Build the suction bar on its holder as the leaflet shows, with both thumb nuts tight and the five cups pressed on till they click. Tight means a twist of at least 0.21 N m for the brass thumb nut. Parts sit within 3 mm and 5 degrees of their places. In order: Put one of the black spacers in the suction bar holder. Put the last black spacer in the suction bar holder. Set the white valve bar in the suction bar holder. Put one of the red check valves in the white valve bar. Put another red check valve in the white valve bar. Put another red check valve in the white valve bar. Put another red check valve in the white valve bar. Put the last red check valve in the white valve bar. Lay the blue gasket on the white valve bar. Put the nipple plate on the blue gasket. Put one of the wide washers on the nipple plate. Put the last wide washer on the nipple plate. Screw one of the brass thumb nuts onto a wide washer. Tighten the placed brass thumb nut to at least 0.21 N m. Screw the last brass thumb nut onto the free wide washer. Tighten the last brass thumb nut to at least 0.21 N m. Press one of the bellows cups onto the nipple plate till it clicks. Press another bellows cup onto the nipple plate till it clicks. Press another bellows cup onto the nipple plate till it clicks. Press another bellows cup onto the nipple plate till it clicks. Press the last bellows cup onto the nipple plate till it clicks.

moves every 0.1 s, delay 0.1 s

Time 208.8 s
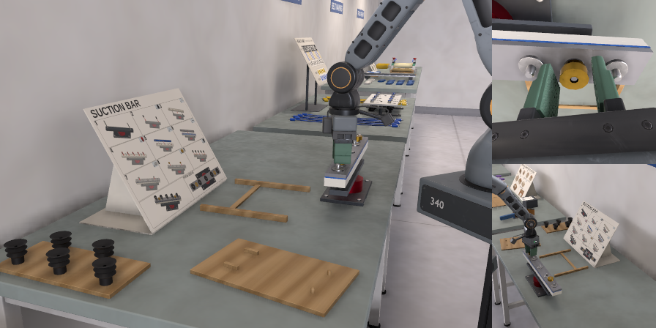C516 R557576523501600500500500400038e605462496

R500500500500446500500
R500500500500446500500
R500500500500445500500
R500500500500446500500
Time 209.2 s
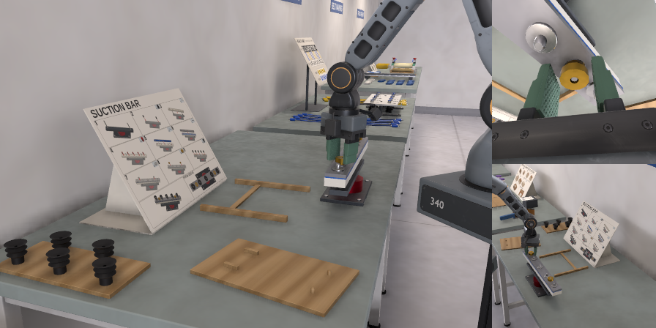C516 R557576523501600500572500431038e605462496

R500500500500445500500
R500500500500445500500
R500500500500446500500
R500500500500446500500
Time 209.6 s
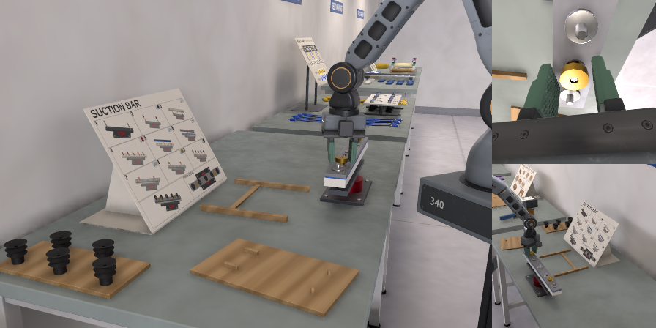C516 R557576523500600500600500506038e606462496

R500500500500446500500
R500500500500445500500
R500499500500446499500
R500499500500446499500
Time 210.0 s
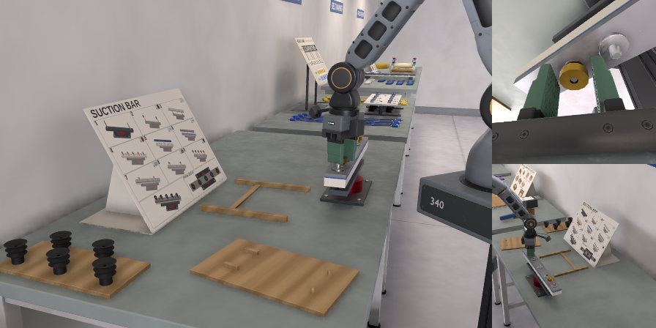C516 R557576523500600500564500577038e606462496

R500500500500446500500
R500500500500446500500
R500500500500445500500
R500500500500445500500
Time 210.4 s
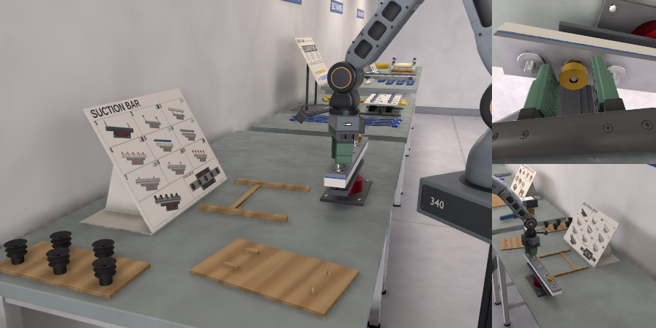C516 R557576523501600500488500599038e606461496

R500500500500445500500
R500500500500446500500
R500500500500445500500
R500500500500445500500
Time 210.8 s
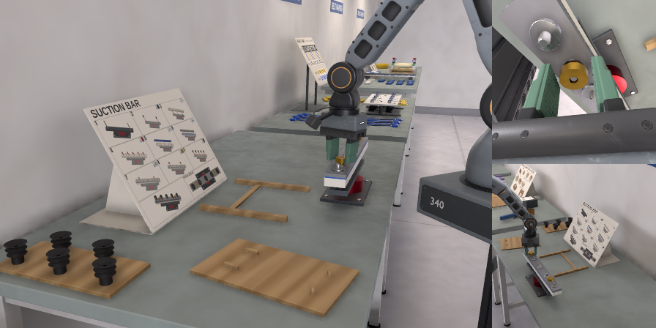C516 R557576523500600500420500559038e606461496

R500500500500445500500
R500500500500445500500
R500500500500445500484
R500500500500446500500
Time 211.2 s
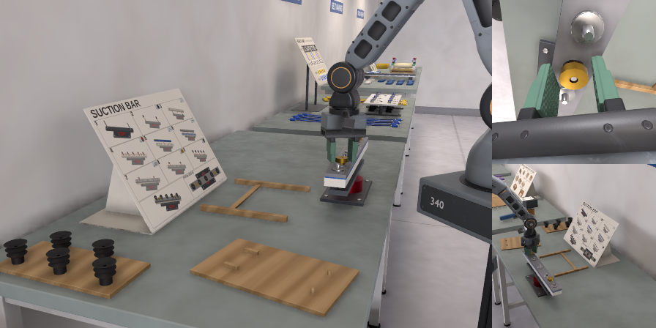C516 R557576523500600500402500481038e606462496

R500500500500450500500
R500500500500468500500
hold
hold
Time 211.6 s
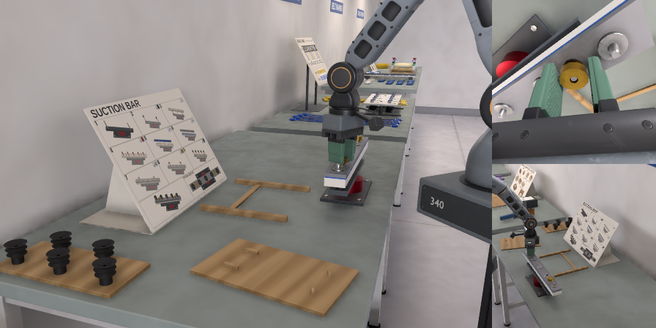C516 R557576523500600500429500430028e606462496

R500500500500500500500
hold
R500500500500500500493
R500500500500500500504
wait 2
R500500500500523500500
R500500500500546500500
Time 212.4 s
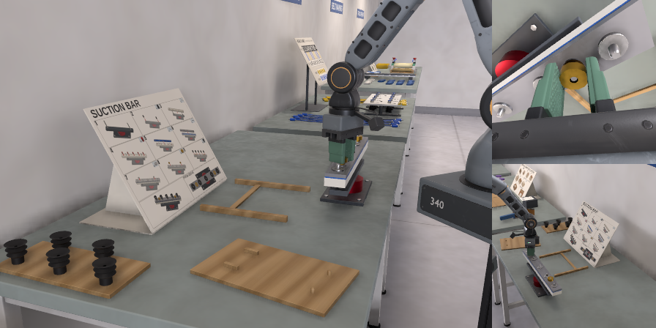C516 R557576523501600500427500432027e606462496

R500500500500554500500
R500500500500554500500
R500500500500554500500
R500500500500554500500
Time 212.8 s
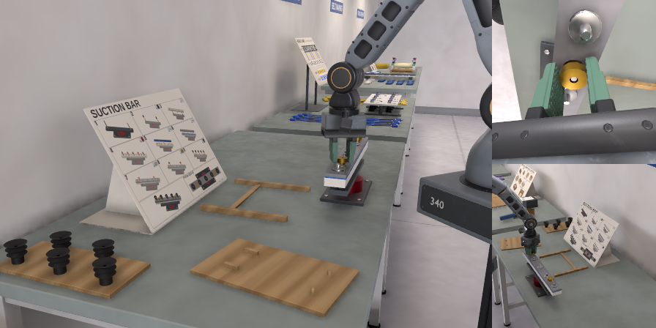C516 R557576523500600500400500506027e606462496

R500500500500555500500
R500500500500555500500
R500500500500555500500
R499500500500555500500
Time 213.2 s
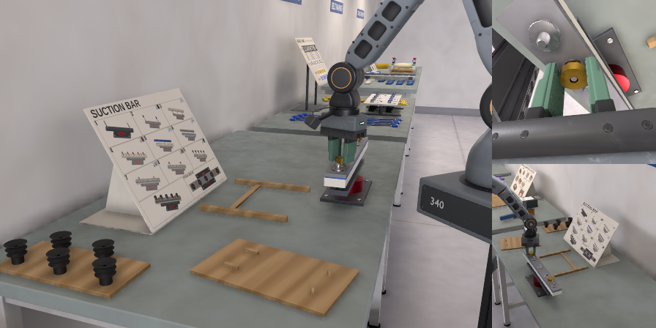C516 R557576523500600500436500577027e606462496

R499500500500555500500
R499500500500554500500
R499500500500554500500
R499500500500554500500
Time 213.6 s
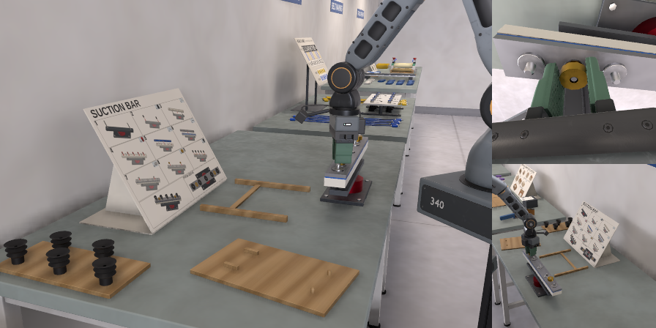C516 R557576523500600500512500599027e606462496

R499500500500555500500
R499500500500555500500
R499500500500555500500
R499500500500555500500
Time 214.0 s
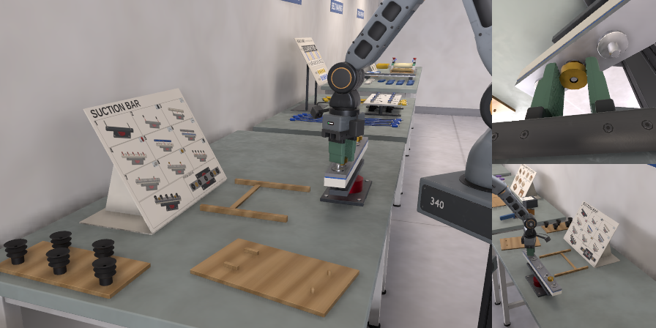C516 R557576523500600500581500559027e606462496

R500500500500554500500
R500500500500554500500
R500500500500554500500
R500500500500554500500
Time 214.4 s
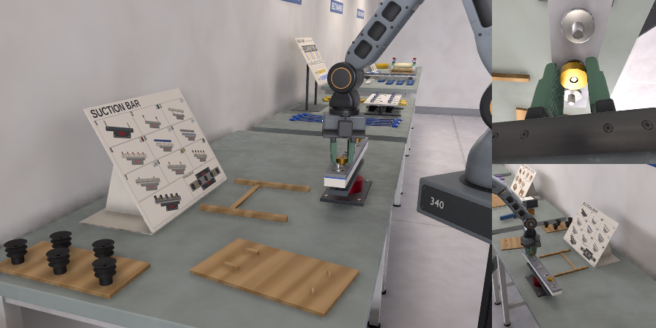C516 R557576523500600500598500481027e605462496

R500500500500555500500
R500500500500555500500
R500500500500554500500
R500500500500555500514
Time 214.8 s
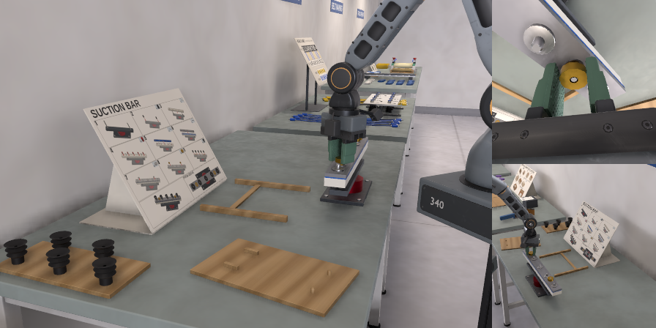C516 R557576523500600500554500416027e605462496

R500500500500555500511
R500500500500551500500
R500500500500531500500
R500500500500511500500
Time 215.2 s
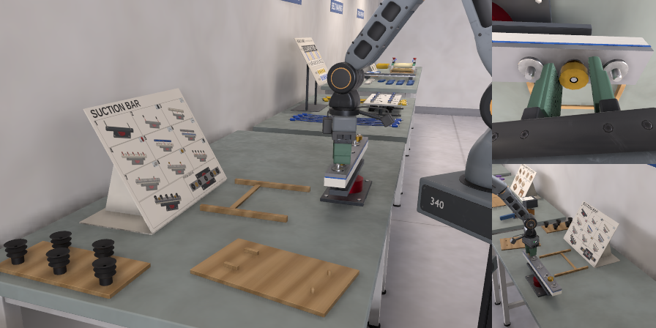C516 R557576523500600500481500402037e605462496

hold
R500500500500500500500
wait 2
R500500500500478500500
R500500500500456500500
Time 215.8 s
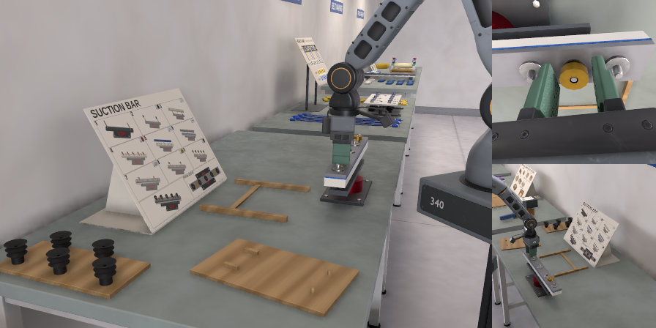C516 R557576523500600500480500402038e605462496

R500500500500448500500
R500500500500448500500
R500500500500448500500
R500500500500448500500
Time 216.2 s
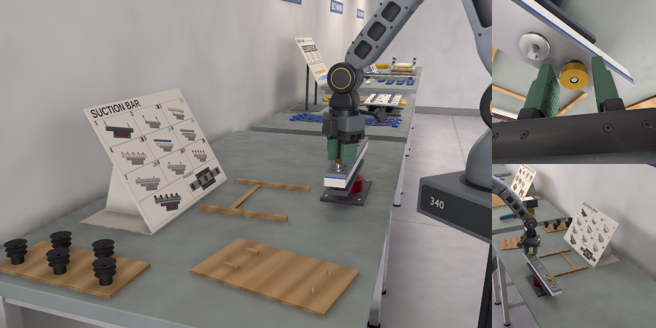C516 R557576523501600500554500416038e605462496

R500500500500448500500
R500500500500448500500
R500499500500448500500
R500499500500448500500
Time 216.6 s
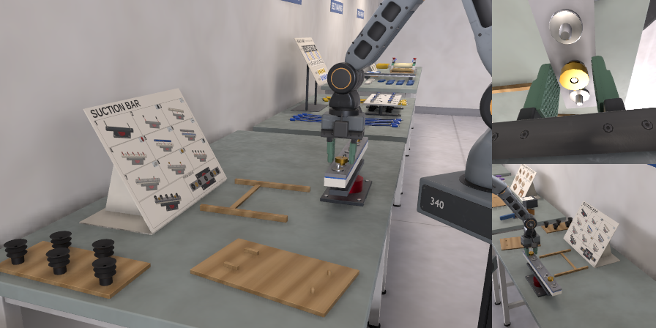C516 R557576523500600500598500478038e605462496

R500500500500448500500
R500501500500449500500
R500500500500448500500
R500500500500448500500
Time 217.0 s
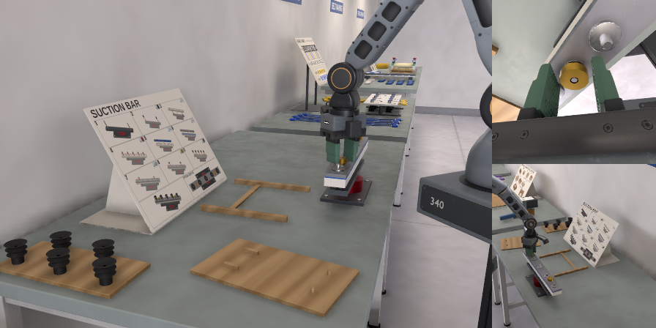C516 R557576523500600500585500553038e605462496

R500500500500448500500
R500500500500448499500
R500500500500448499500
R500500500500448500500
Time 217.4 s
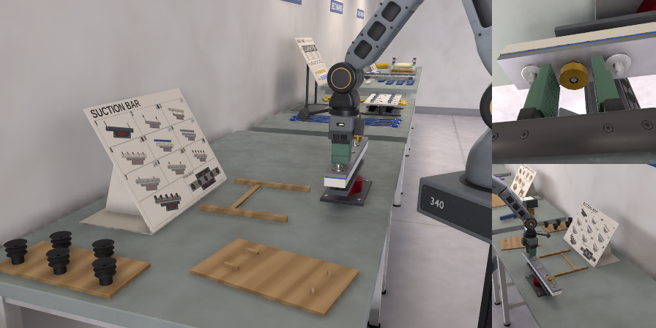C516 R557576523501600500523500597038e605462496

R500500500500448500500
R500500500500448500500
R500500500500448500500
R500500500500448500500
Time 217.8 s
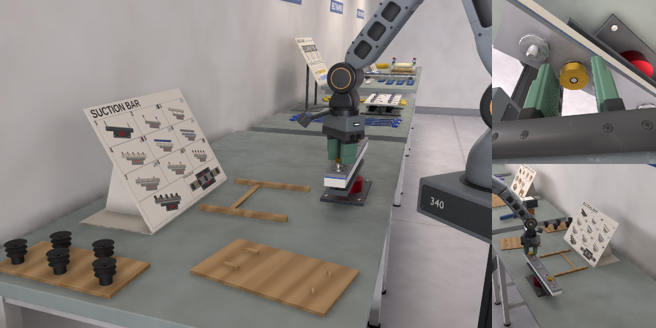C516 R557576523501600500448500585038e605462496

R500500500500448500500
R500500500500448500500
R500500500500448500500
R500500500500448500484
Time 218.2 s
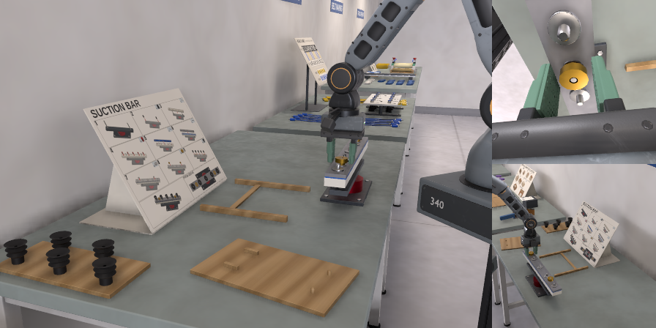C516 R557576523501600500403501524038e605462496

R500499500500448500500
R500499500500451500500
R500500500500470500500
R500500500500489500500
